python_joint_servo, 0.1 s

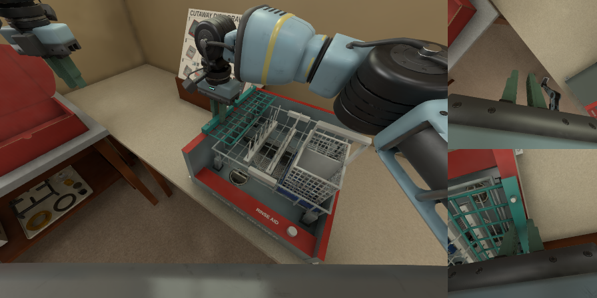R joints 130 0 -95 58 -78 91 -87, 588 18 204, 1 0 -100, 58 82 1, 17. L joints 138 45 -91 61 96 -108 19, 597 404 310, -1 0 -100, 3 -100 0, 16. Torso joints 384. Base. Camera 200 0 502, 65 0 -76, 0 -100 0
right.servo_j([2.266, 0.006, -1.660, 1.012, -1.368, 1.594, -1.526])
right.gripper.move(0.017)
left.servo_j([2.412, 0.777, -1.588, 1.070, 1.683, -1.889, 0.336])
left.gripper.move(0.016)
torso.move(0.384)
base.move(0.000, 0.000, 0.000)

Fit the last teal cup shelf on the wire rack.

right.gripper.move(0.009)
